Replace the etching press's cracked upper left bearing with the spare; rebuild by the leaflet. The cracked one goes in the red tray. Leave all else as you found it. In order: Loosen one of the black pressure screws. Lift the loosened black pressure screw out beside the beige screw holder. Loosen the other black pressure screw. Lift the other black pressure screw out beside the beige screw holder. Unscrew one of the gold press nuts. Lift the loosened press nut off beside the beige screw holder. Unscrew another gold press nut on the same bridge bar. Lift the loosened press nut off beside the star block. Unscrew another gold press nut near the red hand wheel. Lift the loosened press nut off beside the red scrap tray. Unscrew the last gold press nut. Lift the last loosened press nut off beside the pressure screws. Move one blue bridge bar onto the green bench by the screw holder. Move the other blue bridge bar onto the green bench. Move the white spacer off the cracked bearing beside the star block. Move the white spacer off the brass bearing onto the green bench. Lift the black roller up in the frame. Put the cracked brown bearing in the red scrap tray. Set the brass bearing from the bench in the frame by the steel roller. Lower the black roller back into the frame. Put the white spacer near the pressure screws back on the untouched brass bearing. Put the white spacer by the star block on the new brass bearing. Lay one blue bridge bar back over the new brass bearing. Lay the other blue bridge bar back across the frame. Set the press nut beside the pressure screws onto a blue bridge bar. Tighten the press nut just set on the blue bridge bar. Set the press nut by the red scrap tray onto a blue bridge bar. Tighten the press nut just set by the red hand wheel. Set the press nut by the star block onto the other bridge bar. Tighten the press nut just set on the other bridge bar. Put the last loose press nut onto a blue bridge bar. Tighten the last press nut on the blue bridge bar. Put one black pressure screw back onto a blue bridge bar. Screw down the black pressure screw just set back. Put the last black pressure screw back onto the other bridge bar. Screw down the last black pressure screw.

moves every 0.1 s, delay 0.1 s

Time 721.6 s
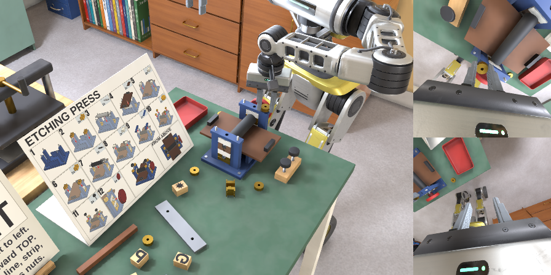C543 R491658561500600500434500575048e476619630 L541700498500600500400500492023e597638454

L500499500500440500500e500493501
L500499500500440500500
L500499500500440500500
L500499500500440500500e500495501
L500499500500441500500
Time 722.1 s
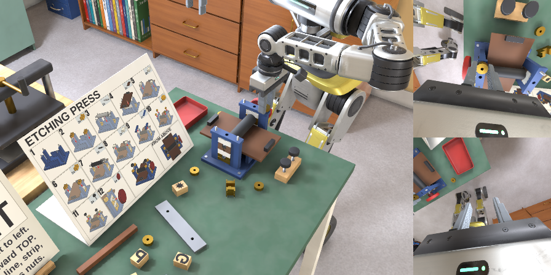C543 R491658561500600500434500575048e476618630 L541700498500600500454500411023e597635454

L500499500500441500500
L500499500500440500500e500493502
L500499500500440500500
L500499500500440500500
L500499500500440500500
